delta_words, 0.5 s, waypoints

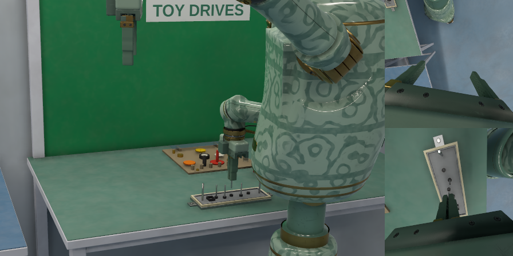R 141 672 1844, 0 100 0, 38 0 -93, 2. L -120 213 1283, 0 100 0, 4 0 -100, 110. Base. Camera 1550, 1 27 96, 100 -3 0

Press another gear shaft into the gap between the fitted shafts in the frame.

R right 1 down 23 away 1 tipaway 0 close 2 L right 0 B500500500
